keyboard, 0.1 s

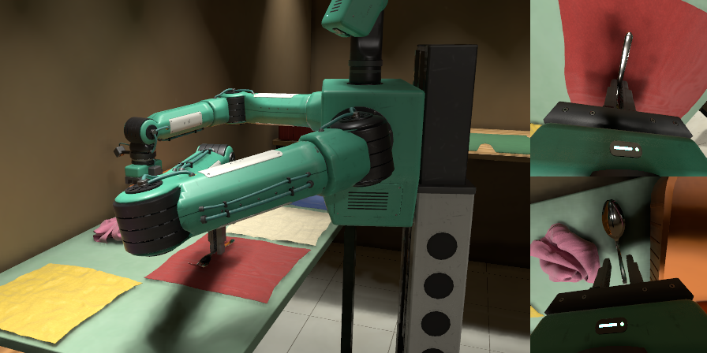R -333 440 1361, 0 100 -1, 37 1 93, 29. L -115 465 1111, 0 100 0, 92 0 -39, 7. Base. Camera 489, 0 26 97, 100 1 0

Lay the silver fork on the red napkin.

R> d1 f2 L> f2 x2
